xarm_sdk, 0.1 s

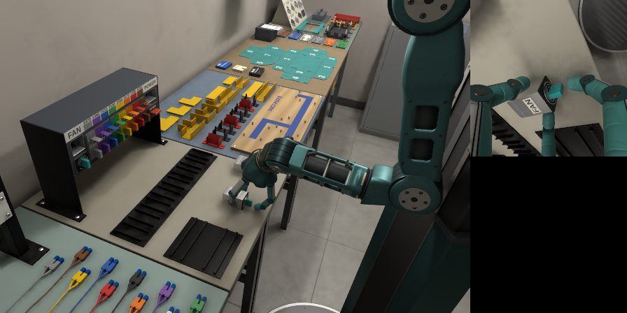R 289 -174 28, 23 -11 -97, -6 99 -13, 58, tips 0 -37 152, 32 18 152, -32 19 153. Base. Camera 395 551 684, -8 -81 -58, -100 4 7
arm.set_servo_cartesian([289.4, -173.6, 28.5, -172.5, 12.8, -175.1])
arm.set_gripper_position(331)
arm.move_thumb(0.0, -37.1, 152.3)
arm.move_index(31.9, 18.4, 152.3)
arm.move_middle(-32.4, 18.7, 152.5)
base.move(0.0, 0.0, 0.0)

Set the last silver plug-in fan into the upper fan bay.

arm.set_servo_cartesian([289.5, -173.7, 28.6, -172.5, 12.8, -175.1])
arm.set_gripper_position(284)
arm.move_thumb(0.0, -32.1, 152.3)
arm.move_index(27.9, 16.4, 152.3)
arm.move_middle(-28.4, 15.7, 152.5)
base.move(0.2, 0.0, 0.0)
